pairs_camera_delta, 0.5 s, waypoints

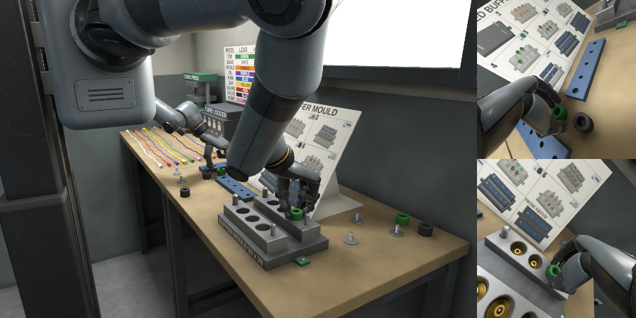R 128 113 741, 4 95 30, 86 -19 48, 20, tips 17 27 123, 25 64 125, 6 64 124, -14 43 56. L -65 32 1162, 7 95 30, -98 1 18, 38, tips 17 -20 124, 26 -74 125, 6 -74 125, -13 -40 67. Base. Camera 409, -3 -95 -30

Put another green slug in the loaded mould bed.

R: position x=+0 y=+1 z=+0 grip=+7 thumb thumb_x=+0 thumb_y=-4 thumb_z=+0 index index_x=+0 index_y=+4 index_z=+0 middle middle_x=+0 middle_y=+4 middle_z=+0 ring ring_x=+0 ring_y=+0 ring_z=+0 | L: position x=+0 y=+1 z=+0 rotation rx=-0.1 ry=+0.1 rz=+0.0 grip=-18 thumb thumb_x=+0 thumb_y=-7 thumb_z=+0 index index_x=+0 index_y=+10 index_z=+0 middle middle_x=+0 middle_y=+10 middle_z=+0 ring ring_x=+0 ring_y=+0 ring_z=+0
